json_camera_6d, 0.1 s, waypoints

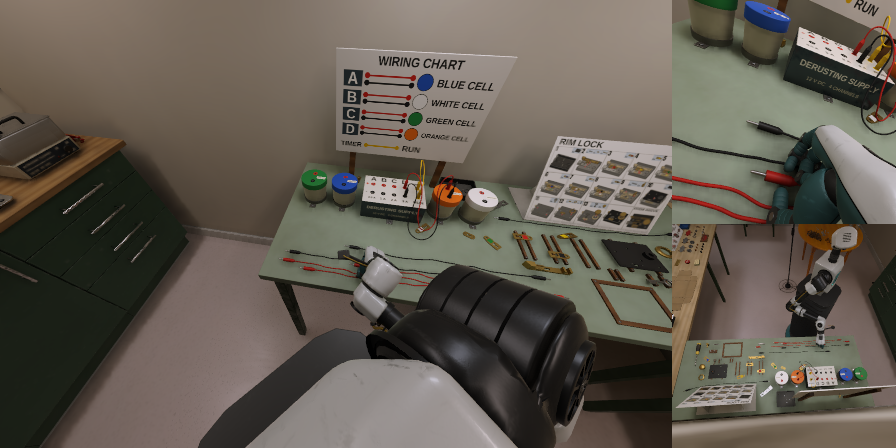R 83 143 740, -26 53 80, 37 -72 59, 10, tips 17 29 106, 18 64 107, 6 43 74, -10 40 66, -21 39 59. Base. Head -38 50. Camera 658, 0 -64 -77
{"arm": {"position": [0.083, 0.143, 0.740], "rotation": [-0.893, -0.449, 0.009, 0.366, -0.717, 0.593], "gripper": 0.010, "thumb": [0.017, 0.029, 0.106], "index": [0.018, 0.064, 0.107], "middle": [0.006, 0.043, 0.074], "ring": [-0.010, 0.040, 0.066], "little": [-0.021, 0.039, 0.059]}, "base": [0.000, 0.000, 0.000], "head": [-0.662, 0.871]}

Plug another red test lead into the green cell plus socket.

{"arm": {"position": [0.083, 0.142, 0.740], "rotation": [-0.894, -0.449, 0.009, 0.366, -0.717, 0.594], "gripper": 0.005, "thumb": [0.017, 0.033, 0.107], "index": [0.018, 0.061, 0.108], "middle": [0.007, 0.044, 0.074], "ring": [-0.010, 0.040, 0.066], "little": [-0.021, 0.039, 0.058]}, "base": [0.000, 0.000, 0.000], "head": [-0.659, 0.871]}
